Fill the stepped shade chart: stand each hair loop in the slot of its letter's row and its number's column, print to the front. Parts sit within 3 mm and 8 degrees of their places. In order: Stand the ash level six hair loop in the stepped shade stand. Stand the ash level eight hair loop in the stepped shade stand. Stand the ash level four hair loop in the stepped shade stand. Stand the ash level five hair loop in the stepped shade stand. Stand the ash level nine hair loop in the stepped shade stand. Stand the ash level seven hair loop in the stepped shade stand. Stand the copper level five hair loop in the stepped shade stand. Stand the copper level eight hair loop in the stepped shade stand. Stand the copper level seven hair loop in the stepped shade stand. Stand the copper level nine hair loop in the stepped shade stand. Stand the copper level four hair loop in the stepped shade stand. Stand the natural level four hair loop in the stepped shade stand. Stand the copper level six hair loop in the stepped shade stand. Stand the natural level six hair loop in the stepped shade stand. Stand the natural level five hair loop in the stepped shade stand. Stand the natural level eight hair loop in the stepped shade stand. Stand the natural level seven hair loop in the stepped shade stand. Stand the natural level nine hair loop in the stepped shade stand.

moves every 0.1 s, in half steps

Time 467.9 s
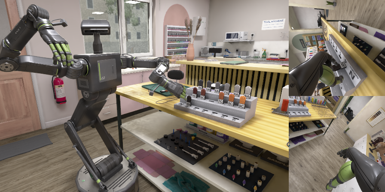C516 R416518438500600500581500441096t515488623i521606624m504606625r487607622l472604602e338516465 L559583519555567550439492579024t515480625i515426626m506456574r490460564l478460558e538538588

L470456582489508536500t500503500i500498500r500500502l501500501
L489472594489506536500l500501501
L505480600487504536500
L513496606487504536500
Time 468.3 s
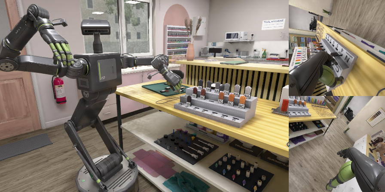C516 R416517438500600500581500441096t515488623i521606624m504606625r487607622l472604602e338516465 L555577538538584540447485583027t515482625i515424626m506457574r490460566l478461560e539535614

L512504611487504536500
L508508610485502537500
L504510611484502535500e443494630
L500510612482500534500
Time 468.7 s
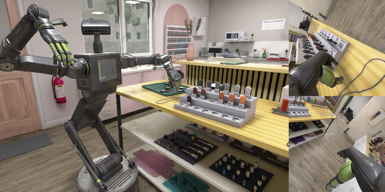C516 R416517438500600500581500441096t515488623i521606624m504606625r487607622l472604602e338516465 L556579562515595529454481587027t515482625i515424626m506457574r490460566l478461560e529536644

L496512613482498534500
L496514613482498534500
L496514611480498534500
L494514611479496532500
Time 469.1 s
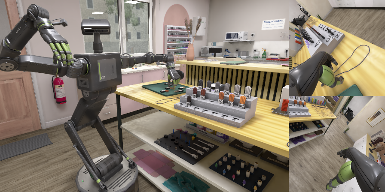C516 R416517439500600500581500441096t515488623i521606624m504606625r487607622l472604602e338516465 L554582586490599514457483589027t515482625i515424626m506457574r490460566l478461560e511534666

L492516612479496532500
L491518610477496531500
L491518608475496529500
L488518606474496527500
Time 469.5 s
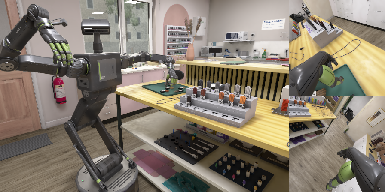C516 R416517439500600500581500441096t515488623i521606624m504606625r487607622l472604602e338516465 L551586607471596499457488590027t515482625i515424626m506457574r490460566l478461560e496530676

L485522601474496525500e467500517
L480526592475496523500e474508513
L482528573480496518500
L485530547487498512500
